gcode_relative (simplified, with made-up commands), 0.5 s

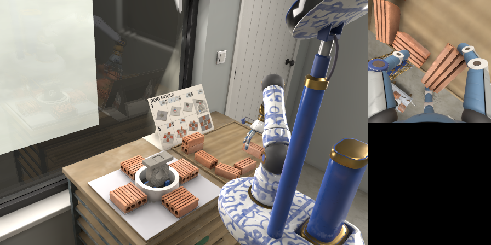R 385 -365 100, 0 34 -94, 1 -94 -34, 117, tips 0 -54 147, 64 32 149, -66 34 149. Base. Camera -384 961 984, 62 -64 -46, -69 -72 7

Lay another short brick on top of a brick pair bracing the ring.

G91 G1 X38.1 Y113.7 Z19.7 A0.0 B0.1 C28.2 S101.9
